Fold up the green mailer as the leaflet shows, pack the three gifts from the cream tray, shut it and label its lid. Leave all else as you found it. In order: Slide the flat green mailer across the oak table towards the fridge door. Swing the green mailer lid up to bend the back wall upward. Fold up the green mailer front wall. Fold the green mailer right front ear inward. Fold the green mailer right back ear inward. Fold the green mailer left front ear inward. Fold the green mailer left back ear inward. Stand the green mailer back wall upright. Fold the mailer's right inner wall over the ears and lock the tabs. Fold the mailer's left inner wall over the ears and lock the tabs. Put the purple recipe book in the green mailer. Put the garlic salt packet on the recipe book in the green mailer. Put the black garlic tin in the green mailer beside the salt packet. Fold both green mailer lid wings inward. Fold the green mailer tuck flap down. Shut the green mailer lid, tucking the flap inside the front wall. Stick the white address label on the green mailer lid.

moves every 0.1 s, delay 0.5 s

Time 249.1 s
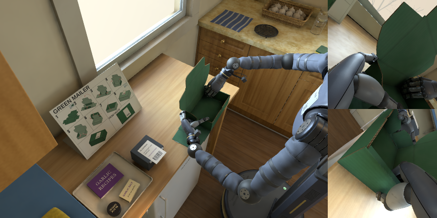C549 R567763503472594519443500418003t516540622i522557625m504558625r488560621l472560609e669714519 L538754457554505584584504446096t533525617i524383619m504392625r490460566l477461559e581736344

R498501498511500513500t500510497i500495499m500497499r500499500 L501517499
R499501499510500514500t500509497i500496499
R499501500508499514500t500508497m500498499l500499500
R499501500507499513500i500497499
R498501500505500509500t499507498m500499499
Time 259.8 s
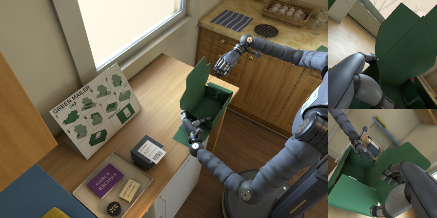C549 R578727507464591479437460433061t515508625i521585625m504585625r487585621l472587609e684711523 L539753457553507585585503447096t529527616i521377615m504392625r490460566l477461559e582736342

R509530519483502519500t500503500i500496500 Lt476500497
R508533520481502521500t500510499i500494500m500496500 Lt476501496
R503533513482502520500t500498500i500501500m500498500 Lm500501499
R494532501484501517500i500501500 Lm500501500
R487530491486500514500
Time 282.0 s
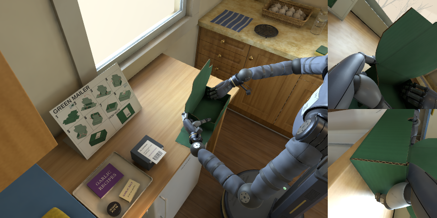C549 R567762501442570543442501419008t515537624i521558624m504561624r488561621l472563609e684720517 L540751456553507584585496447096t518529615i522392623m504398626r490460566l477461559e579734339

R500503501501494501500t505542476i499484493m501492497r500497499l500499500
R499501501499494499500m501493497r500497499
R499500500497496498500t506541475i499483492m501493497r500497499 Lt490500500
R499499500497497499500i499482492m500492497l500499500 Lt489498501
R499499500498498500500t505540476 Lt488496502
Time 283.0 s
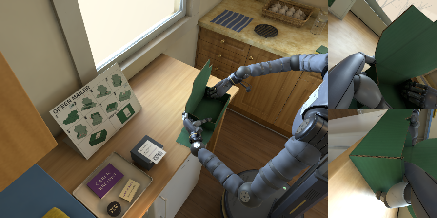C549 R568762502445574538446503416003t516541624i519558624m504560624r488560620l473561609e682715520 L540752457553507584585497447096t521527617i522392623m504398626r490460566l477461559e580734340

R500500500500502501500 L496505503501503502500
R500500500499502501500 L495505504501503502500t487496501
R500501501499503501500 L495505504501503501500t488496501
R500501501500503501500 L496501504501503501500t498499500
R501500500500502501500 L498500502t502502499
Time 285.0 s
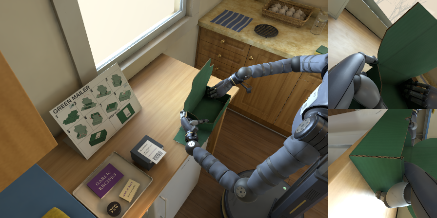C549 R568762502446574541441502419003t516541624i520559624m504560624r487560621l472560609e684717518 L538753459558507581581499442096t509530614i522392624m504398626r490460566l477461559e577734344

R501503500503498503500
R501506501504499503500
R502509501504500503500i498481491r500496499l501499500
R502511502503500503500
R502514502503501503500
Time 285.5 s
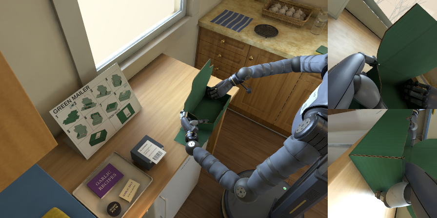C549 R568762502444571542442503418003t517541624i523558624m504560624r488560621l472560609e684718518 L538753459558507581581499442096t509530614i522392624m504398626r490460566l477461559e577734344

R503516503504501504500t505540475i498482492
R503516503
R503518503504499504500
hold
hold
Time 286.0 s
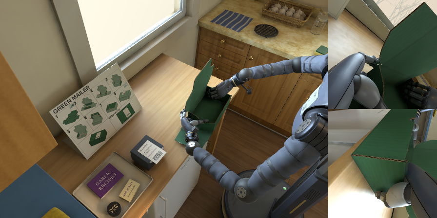C549 R568762502443569545442505419003t517541624i522559624m504559624r488560621l473559609e685719517 L538753458558507581581499442096t509530614i522392624m504398626r490460566l477461559e577734344

R503519504504499505500t504537478i499484493m500493497
R503521504504499506500t504533482i499486495m500494498
R504523504t503530485i499488496m500495498r500497499
R504525505505499506500t502528486i498489496m500496498
R504527505t502526487i499490496
R504528505506499507500t502525488m500497498r500498499
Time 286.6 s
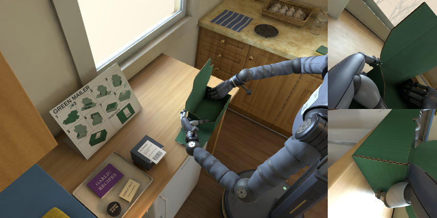C549 R568762502444569545442505419003t516541624i521559624m504559624r488560621l473559609e685719517 L538753458558507581581499442096t509530614i522392624m504398626r490460566l477461559e577734344

R504530506t502524489i500491497m501497499l500501500
R505531506i499492497
R505532506t502523489
Rt502523490m500497499
R504531506506499508500l500499500
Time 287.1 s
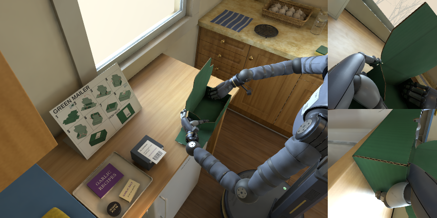C549 R568762502443568546442505419004t516540624i521559624m504560624r487559621l473559609e685719517 L539752458558507581581499442096t509530614i522392624m504398626r490460566l477461559e577734344

Ri500492498
Rt502520491i500494498m500498499r501499500
R505532507t502517494i500495499m500499500
R505533507t501515495i500497499l500501500
R505534507507499509500t501513495m500500501r500499500
R505536507t501512496i500498500
Rt501511496
R498503503500500500500t500511496i500499500m500500499
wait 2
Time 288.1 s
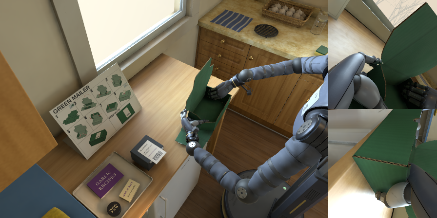C549 R568762501443568545442504419005t516539624i521559624m504560624r488560621l473559609e685719517 L539752458558507581581499442096t509530614i522392624m504398626r490460566l477461559e577734344

R500503500
hold
Rt501510497
hold
Rt501509497
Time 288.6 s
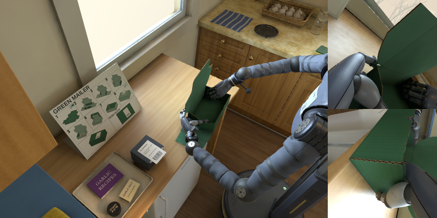C549 R567762502446572544441505419006t515539624i521560625m504561624r488561622l473560609e683718518 L538753459558507581581499442096t509530614i522392624m504398626r490460566l477461559e577734344

R501504501t500505498i500499499m500500501r500499500
R501503500t499500500i500500501m500500501r500500501
R501502501t499499500i500502500m500502500r500502500l500502500
R501501501t499499500
R501501501
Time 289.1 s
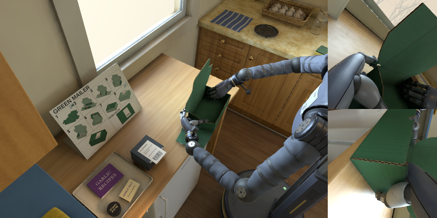C549 R567762502444570544441504419006t516539624i521560625m504561624r488561622l473560609e684718518 L538753458558507581581499442096t509530614i522392624m504398626r490460566l477461559e577734344

R501500500m500499500
R500500500500500501500i500498500m500497500r500499500
R500501500i500497500m500496500
Ri500497500
Rt500501499
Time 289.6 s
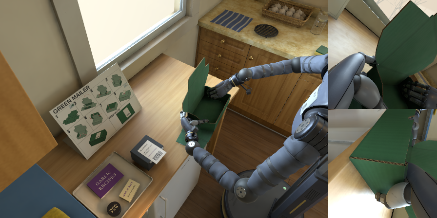C549 R567762502443569545441504419010t515537625i521562625m504563624r488563622l473562609e684719518 L538753459558507581581499442096t509530614i522392624m504398626r490460566l477461559e577734344

Ri500498500m500498499
Rm500498499
Rm500497499
hold
R500503500
R500505500t500502500
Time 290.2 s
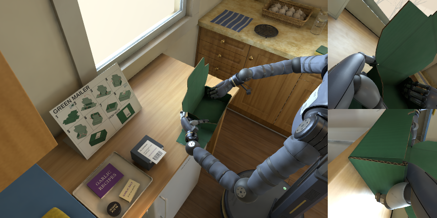C549 R567761502443569544441504419008t515537624i521560625m504560625r488562622l473562609e685719518 L538753459558507581581499442096t509530614i522392624m504398626r490460566l477461559e577734344

R501506501501500501500i500499499
R501508502501499502500t501503500
R501511502502499502500
R502513503502500502500i500499500
R502516504502500503500t501504499i500500501
R503519505503500504500
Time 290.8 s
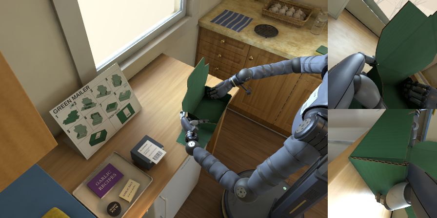C549 R567762502442569544441503419007t514536624i521559625m504559624r488562622l473562609e685719517 L538753458558507581581499442096t509530614i522392624m504398626r490460566l477461559e577734344

R503521505504499504500
R503525505504499504500t501504499
R503528506504499505500i500500499
R504529507504499506500t501505498
Rt502505498
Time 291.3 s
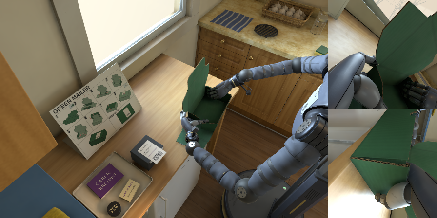C549 R567762502441567545442503419007t514536625i521558625m504559624r488562622l473562609e685719517 L538752458558507581581499442096t509530614i522392624m504398626r490460566l477461559e577734344

hold
R503527506t502505499m501499499
hold
R502526506t502494499i500508500m501508499r500507500l500509500 L500500503497497495500
R502524505t503481500i500520501m500519500r500510500l499515500 L503496502492492487500
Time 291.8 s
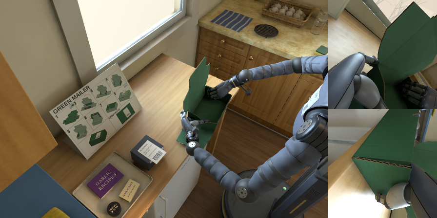C549 R567763502441567544442502419007t514537624i521559624m504559624r488562622l473562609e685718518 L539752458558507581581499442096t509530614i522392624m504398626r490460566l477461559e577734344

R502522505t503478499i500518501m500520501r500510500l499515500 L501494498489491483500
R502520505t501479499i500510500m499511501r500510500l500510500 L494492493489495484500
R502519505504499506500t500486498i500505500m499502501 L487495486493498489500
R501518505t499492499 L484499480
R502517505t499498501i501502501m500501501r500499500l500498500 L489504481503500505500
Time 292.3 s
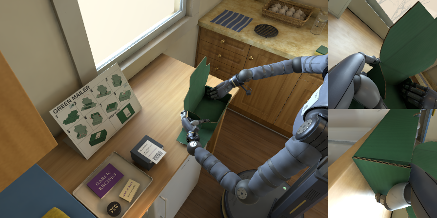C549 R568763502442568544442503419020t516531624i521567625m505566624r488567622l473570609e684718518 L540751458554507584584489446096t509530614i522393624m504398626r490460566l477461559e576731340

R502517504504500506500t499515501i501495500m500499500r500495500l500495500 L496509488509501516500
Rt501530497i500487498m500495499 L503511499510500518500e535532513
Rt502540491i500481496m500491498 L507508511507499512500
R502515505t499495501i500506501m500501500r500504500l500504500 L510504519503500506500
R502512504503499505500t498480504 L511503522501500502500
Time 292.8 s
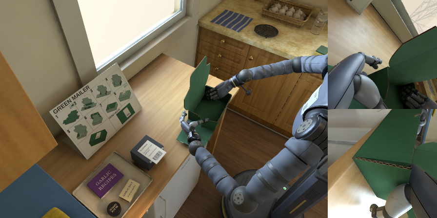C549 R568763502441568544442503418052t516509623i520576625m504577625r488577622l473579609e685718518 L535749449551507586584474452096t509530614i522393624m504398626r490460566l477461559e571723330

R501508502502499505500t498474504 L503501511
R500504501t499482501 L492500491500500499500t502500501
R500502501502499504500i500502500 L484498472497500496500t501500501
R500500501 L480494460494500490500
R500500501t501500500 L484492466494500489500t499505497e484473470
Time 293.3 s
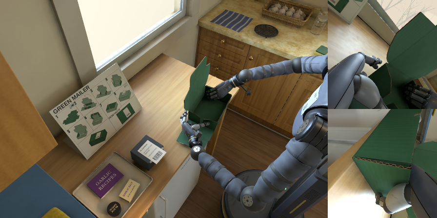C549 R568763502441568544442503419033t515525624i521572625m504575625r488575622l473578610e685718518 L539752454550507587587496450096t509530614i522393624m504398626r490460566l477461559e582734337

Rt501503500 L493496483e491484484
R501501501t501505500 L499499497
Rt501506500
Rt500506500 Lt499503498
Rt500505500
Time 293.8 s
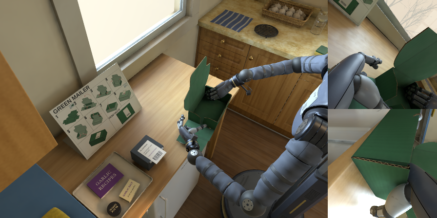C549 R567762502440567544442503418054t514507625i521577626m504577625r488577622l473579609e686718518 L532750441550507586586484451096t511524618i522393624m504398626r490460566l477461559e577726327

Rt500504500
Rt500504500 L499501500
hold
hold
hold
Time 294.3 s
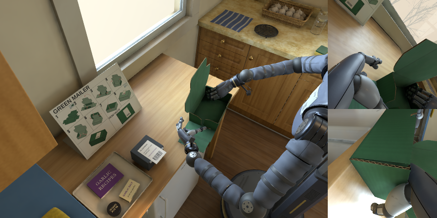C549 R568762502439566545442502418047t515515625i521577626m504577625r488577622l473579609e686719517 L532750440550507586586483451096t510529615i522393624m504398626r490460566l477461559e576725326

hold
Lt501502499i500495498m500498499r500500501
Rt500500499 Lt500503497i500488494m500491496r499500513l501501506
Lt504506494i499483489m500483491r497475542l500493529
Lt507505494i499482485m500477486r496438547l497459545
Rt500499500 Lt504503495m500484489r498411523l490421524
Lt504502497l489423499
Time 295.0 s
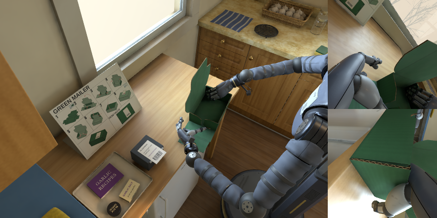C549 R568762502439566544443502418044t515518625i521577626m504577625r488577622l473579609e686718518 L531750440550507586586483451096t510529614i522392623m504398626r490460566l477461559e576725326

Lt498501498m500494495l494451479
Lt500501499r501490494l500483485
R500500500t500495501i500504500m500504501r500505500l499504500 L501500499500500502500t499497503i500504504m500504504r500504504l504506505
R500494500500500501500t500494501 L504496492500502512500t500489509i500512510m501511510r500511509l504512511
R500485500498499499500m500503500l500503500 L508493485500503522500t500488509m501512510r500512509l502512510
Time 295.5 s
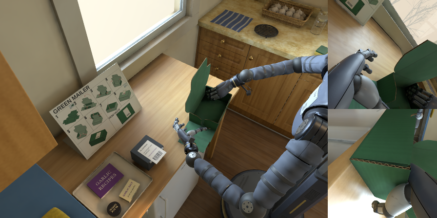C549 R568762502439566544443502418044t515517624i521577626m504577625r488577622l473579609e686718518 L531750440550507586586483451096t515536607i521371608m504374611r487379611l470393599e577725326

R501475501492497491500t500497500 L510491480500504527500t500489508i500513509m500513509r500512509l500511508
R504471500486496483500t500500499 L510490480500504528500t500493504i500513508m500513507r500512508l500513508
R504472496482501480500t500501500 L510491480500504528500t500496503i500512507m500513506r500511507l500511506
R504476492481508480500 L510492481500504528500t500496502i500511506m500512503r500513504l500509505
R503480490482514481500t500501500 L511491481501504528500t500495502i500512503m500511501r500513501l500509504e518501487
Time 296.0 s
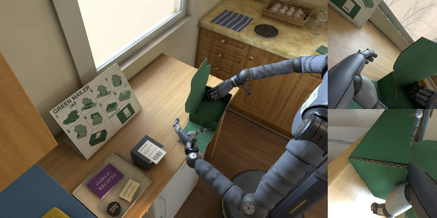C549 R568759502440567543443502418053t515512625i521581626m504580626r488581622l472583609e686717519 L533749437550516585586497450096t515528614i521380615m504380617r487380613l472390598e579726324

R503483488483518483500 L511491480501504528500t500491504i500510501m500512500r500512500l500509503
R502486487483520484500 L513493480501503528500t500490505i500510501m500513501r500511500l500510502
R500488483485520485500 L514495481501501528500t500490504i500512500m500513500r500512500l500505500
R493494474488516488500 L517498481503498528500t500491502i500513500m500512500r500512500l500503500
R486502466492510492500 L519502481504496528500t500489501i500511500m500505500r500505500
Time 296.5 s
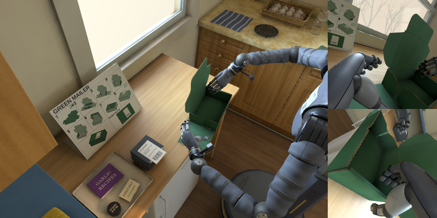C549 R571747499469592522436496423053t515512625i521581626m504580625r488582622l473583609e676706525 L538745426541540582573539444096t515519619i521397625m504399625r487398622l472406608e589726316

R487518472496505496500 L523508482506492526500t500489500i500505500m500505500r500505500e559518509
R492533483 L525515483508488524500t500490499i500503500r500503500e569519520
R497543493500500500500 L528526484507484521500t500490500
R499542498 L529535484505481519500t500497500
R500532500 L528544483504478517500t501490500i500507500m500503500
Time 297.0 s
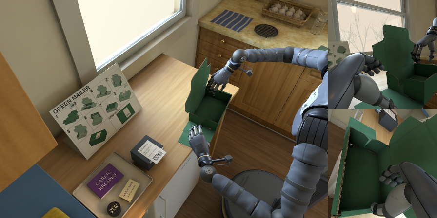C549 R570743486496600503416498446052t515513624i521581626m504580625r488582622l473583609e665707522 L545744415515553583544572446072t515504625i521416625m504417625r488415622l472416609e607731313

R500519499 L524549484503478514500t500497500i500501500m499500500e556503551
R500512499 L516550490502482510500t500495500m500499500e525502532
R499509500 L505549496500488507500e500506518
R500509500 L494544502500494504500t500499500e483511514
L489537506
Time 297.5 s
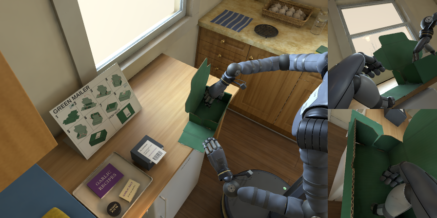C549 R567762482497600502415499448052t515513624i521581626m504580625r488582622l473583609e664715516 L558758406469542585526590465057t515492625i521420625m504420625r488418622l472416610e646738331

L491522506
Rt500503501 L496508502
L499501500
Rt500504501
hold
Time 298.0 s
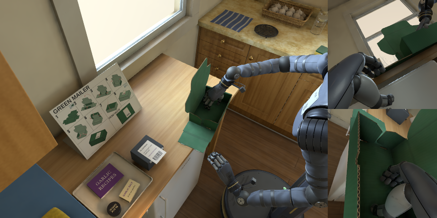C549 R567764481497600503415499448054t515511624i521580625m504580625r488582622l473583609e664715516 L560781403448535578521594472053t515487625i521420625m504419625r488418622l472416610e647742344

Rt501504500
L498501502
hold
Rt500505500 L498500502
hold
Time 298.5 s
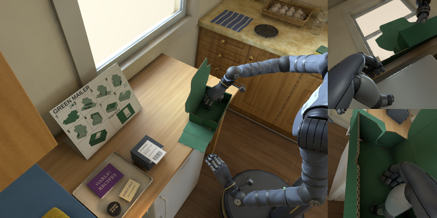C549 R567764481498600503415500448054t515511625i521580625m504580625r488582622l473583609e664715516 L559783404449535578521594472053t515487625i521420625m504419625r488418622l472416610e646743345

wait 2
Rt501506500 L490500505
L481500510
Rt501506499i501501500 L477499512
L478497511
L485491507499501499500
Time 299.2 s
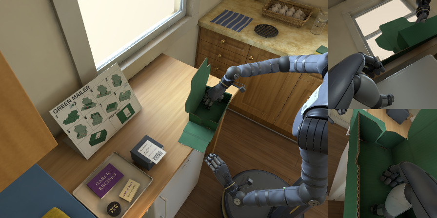C549 R567764481497600503415499448054t515512625i521581625m504580625r488582622l473583609e664715516 L558783404449535578521593472053t515487625i521420625m504419625r488418622l472416610e646743345

L493484503498501499500e501498489
Rt500507500 L497480500498502499500
L497479499497502499500
Ri500499500 L497477499495504498500
L498472500493507497500m499500500
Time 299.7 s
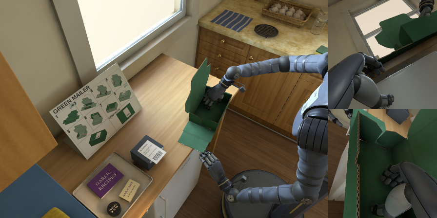C549 R567764481497600503415499448054t515512624i521581625m504580625r488582622l473583609e664715516 L549782409449535578521593471053t515487625i521420625m504419625r488418622l472416610e639745347

L497467502489512496500
Rt500507501i499499500 L497465504487517495500e463480441
L499465509486516496500e454475442
L502466514487513498500e452473452
Rt500508500i500499500 L504468518488511499500i501498500m501500500
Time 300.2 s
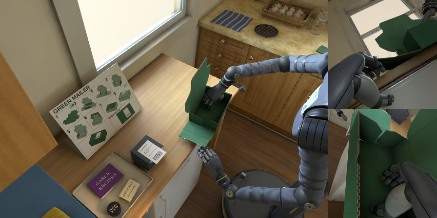C549 R567764481497600503415499448054t515512624i521582625m504580625r488582622l473583609e664716516 L548771409454542578522591464052t515487625i521420625m504419625r488418622l472416610e640742336

L506470520488510501500
L508473524489508502500
L509478526490507502500i500498500
Rt501508499 L508485521493505502500i500498500
L505491515495504502500
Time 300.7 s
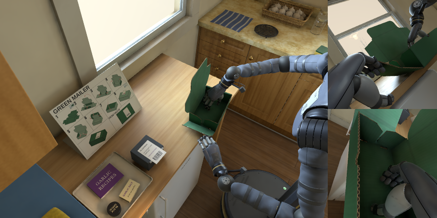C549 R567764481498600503415500448053t515512625i521581625m504580625r488582622l473583609e663715516 L550753413477563574514578439052t515487625i521421625m503419625r488418622l472416610e617729309

L504493513496503501500i500498500
L504494512496503501500i500498500e466475504
R500509501i501499501 L503494511497503501500e474481506
L502497510497504501500e480488507
L500501507497504501500e485491507
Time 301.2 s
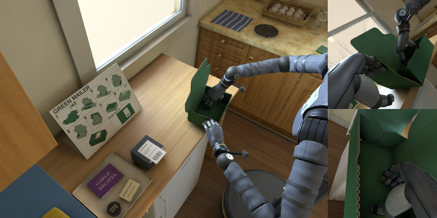C549 R567764481498600503415500448053t515512625i521581625m504580625r488582622l473583609e664715516 L555742423484574565503566425052t515487625i521420625m504419625r488418622l472416610e588710301

L496505500498504500500e495497502
L493506494e505502497
L492506490501501499500e514510495
Rt500503501i500501500 L491506489501501499500e519513494
Rt500502501 L491506489501501499500e518513496
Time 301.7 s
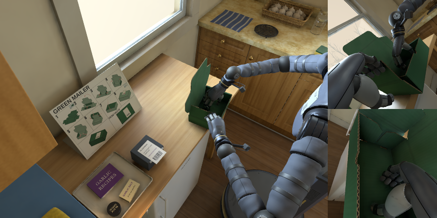C549 R567764481497600503415499448051t515514624i521580626m504580625r488582622l473583609e664716516 L557740428485578561496561421053t515487625i521419625m504419625r488418622l472416610e574700304

Rt500501501i500501499 L491506490501501500500e516511497
Rt500499500i499501499 L490507489502501500500e516513498
L482515484502503499500e523524503
Rt500498500 L473523479503505499500i500500501e522531511
Rt500497501 L465526484503508499500e506529521
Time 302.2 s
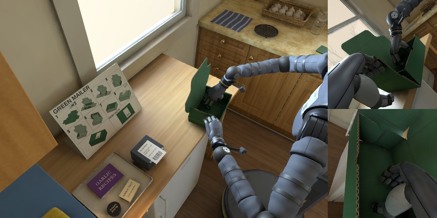C549 R567764481497600502415498448047t515517624i521580626m504580625r488582622l473583609e664715516 L554742424488578562494561421053t515487625i521418625m504419625r488418622l472416610e581705302

Rt501496501 L461525494503510500500i500501500e486523530
Rt501495501i501500501 L458516507501511501500
Rt501495501 L460506516499510501500
Rt501494501 L474499514498507501500
L490499506
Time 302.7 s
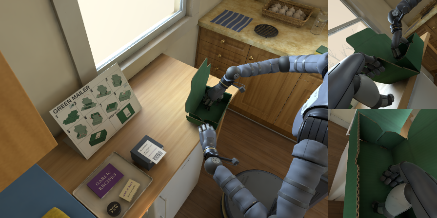C549 R567764481497600503415499448048t515517624i521581625m504580625r488582622l473583609e663715516 L545750415493575566490565425053t515487625i521418626m504419625r488418622l472416610e589717306

Rt500494500 L499500501
Rt500493500i499501499
hold
Rt500492500
Rt500492501 L502496505499500500500
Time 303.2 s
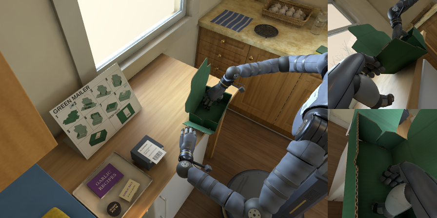C549 R566764481497600503415499448049t516516625i522580626m504580625r488582622l473583609e663715516 L528754419503574567477566428053t515487625i521419625m504419625r488418622l472416610e577722321

L506485513498501500500
Rt500491501 L509477520497502501500
L511476523497503502500
L512479525497503501500
Rt501490500 L513482527497502501500e487493506
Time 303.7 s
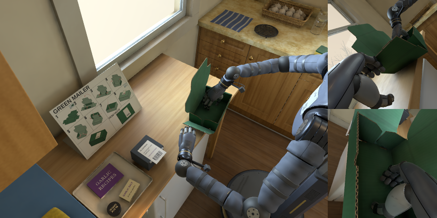C549 R566764481497600503415499448051t515515624i521581625m504580625r488582622l473583609e663715516 L528754419503574567477566428053t515487625i521419625m504419625r488418622l472416610e577721321

L514486529497501502500m499499500e487494508
L515490530497502503500e488497512
Rt501490500 L515494532496502503500e488499516
Rt501489500 L516498533496502503500e488500518
L516503531494502503500
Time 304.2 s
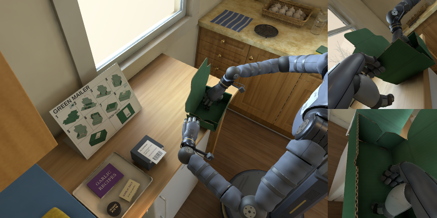C549 R566764481497600503415499448051t515515625i521581625m504580625r488582622l473583609e663715516 L533744429504578563473561426053t515487625i521419625m504420625r488418622l472416610e571717322

L514508528492502504500
L511513525489503505500m501500500
Rt501495501 L509517522486503505500i500497500
Rt501506500i500497500m500499500 L507518516482503506500i500496500
Rt501513499i500495500m500498499 L504517510477502508500
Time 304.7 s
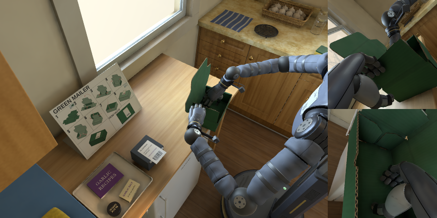C549 R566764481497600503415499448053t515513624i521581625m504580625r488582622l473583609e663715516 L541740445502582557467554423052t515487625i521421625m503419625r488418622l472416610e564716331

Rt502519498i500492500m500496499 L501513506474501510500i501497500
Ri500492500 L498509504474501512500
Rt502513499i500495500m500499500 L497506502479501510500
Rt501506500i500499500m500501501 L497503501489501506500i500500501
Rt501501500i500501500 Li500501501
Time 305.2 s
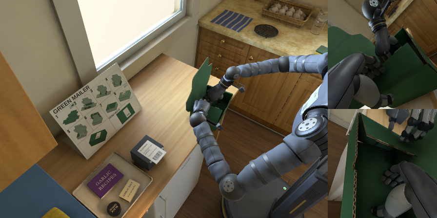C549 R567764481498600503415500448055t514510624i520580625m504580625r488582622l473583609e663715516 L546748454496594534459530414053t515487625i521419625m504419625r488418622l472416610e556713344

Rt500498501i500502501m500502501 Li500502501
Rt500496501i500503500m500502500 Li500503500
Rt500496501 L499505503496500502500t500495500m500505500r500505500l500504500
Rt500495501i501504500 L500511509489501506500i499503499
Ri501503500m500501500 L500514511487501508500i499504500r500505500
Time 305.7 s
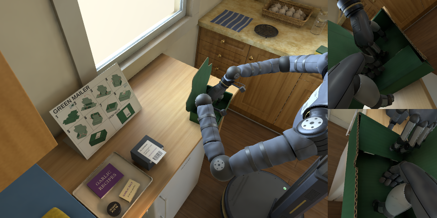C549 R567764482497600503415499448041t515521623i520576625m504578625r488582622l473583609e664716516 L546751455481598502456493411055t515487625i522416626m504418625r488418622l472416610e551709356

L498513506494501506500t500496500i500505500m500504501r500505500l500503500
L496511500502501502500t500496500i500505500m500499501r500505500l500503500
Rt500493501i500501500 L496510497507501499500t500501500i500505500r500505500l500503500
Rt500492501 L495509497509500498500t500500499i500501500m500501500l500505500
Rt501491501 L494509497510500499500t500494498i500504499m500504499
